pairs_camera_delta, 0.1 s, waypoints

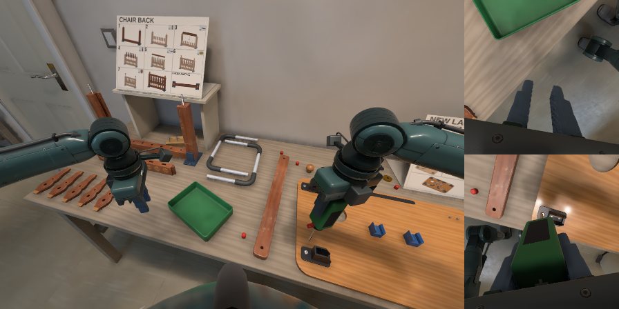R 219 124 416, -1 76 65, 97 -14 17, 42. L -229 128 475, 0 77 64, 24 62 -75, 23. Base. Head 0 40. Camera 593, 0 -77 -64

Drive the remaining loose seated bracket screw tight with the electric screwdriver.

R: position x=+0 y=+32 z=+9 rotation rx=-0.2 ry=+0.4 rz=+0.3 grip=-10 | L: position x=+0 y=+0 z=+0 rotation rx=+0.2 ry=+0.7 rz=-0.5 | base forward=+0 left=+0 turn_left=+0.0 | head pan=+0.3 tilt=-0.1
